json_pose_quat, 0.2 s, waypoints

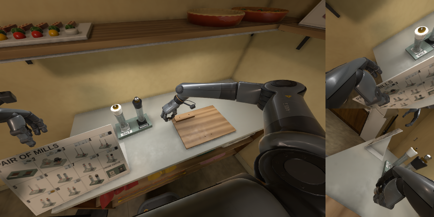R 538 -183 116, 3 0 -100, -4 100 -1, 18, tips 17 30 123, 25 66 125, 6 63 124, -13 42 57. L 433 356 337, -34 -9 -94, -90 -26 35, 59, tips 17 -9 124, 27 -85 125, 6 -85 125, -16 -85 121. Base. Head -16 47. Camera 127 -22 682, 66 -19 -73, -28 -96 0
{"right": {"position": [0.538, -0.183, 0.116], "rotation": [0.013, -0.021, 1.000, -0.003], "gripper": 0.018, "thumb": [0.017, 0.030, 0.123], "index": [0.025, 0.066, 0.125], "middle": [0.006, 0.063, 0.124], "ring": [-0.013, 0.042, 0.057]}, "left": {"position": [0.433, 0.356, 0.337], "rotation": [0.138, 0.786, -0.592, -0.111], "gripper": 0.059, "thumb": [0.017, -0.009, 0.124], "index": [0.027, -0.085, 0.125], "middle": [0.006, -0.085, 0.125], "ring": [-0.016, -0.085, 0.121]}, "base": [0.000, 0.000, 0.000], "head": [-0.280, 0.820]}

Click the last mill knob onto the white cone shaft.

{"right": {"position": [0.531, -0.098, 0.176], "rotation": [0.014, 0.052, 0.999, -0.002], "gripper": 0.004, "thumb": [0.019, 0.037, 0.121], "index": [0.024, 0.059, 0.123], "middle": [0.006, 0.062, 0.123], "ring": [-0.013, 0.043, 0.056]}, "left": {"position": [0.434, 0.355, 0.337]}}
